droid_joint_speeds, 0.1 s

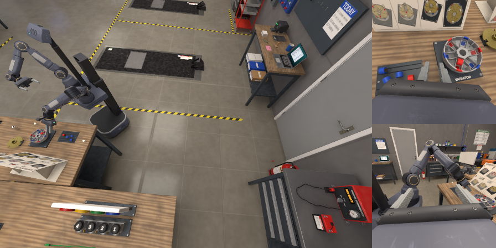R joints 25 18 26 109 53 88 54, 343 -58 1185, -31 95 -7, 94 32 9, 110. L joints 59 30 65 118 76 -48 85, 520 331 999, 64 24 -73, 35 -94 0, 24. Torso joints 524. Base. Camera 207 1654 2279, -41 -27 -87, -63 77 6

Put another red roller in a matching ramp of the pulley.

[-0.01, -0.02, 0.01, -0.03, 0.02, 0.02, 0.05, 0.00, 0.16, -0.05, -0.16, 0.18, -0.10, -0.31, 0.62, 0.78, -0.017, 0.000, 0.000, 0.00]
